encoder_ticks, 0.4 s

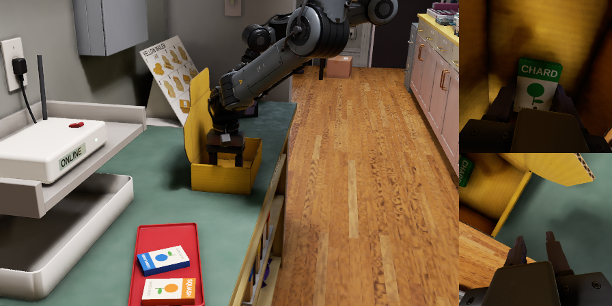R joints -19 12 -18 103 -7 -74 -17, 319 -175 945, 14 0 -99, 71 -70 10, 33. L joints 7 3 -43 59 -15 -61 -34, 328 45 819, 0 0 -100, -100 -2 0, 57. Torso joints 718. Base. Camera 62 1231 1350, 20 -91 -36, -98 -21 0
1837,2179,1843,3219,1964,1205,1851,33,2126,2085,1562,2717,1880,1357,1666,57,718,0,0,2048

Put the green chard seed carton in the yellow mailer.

1837,2179,1843,3220,1963,1205,1851,33,2126,2085,1562,2715,1880,1360,1666,72,718,0,0,2048
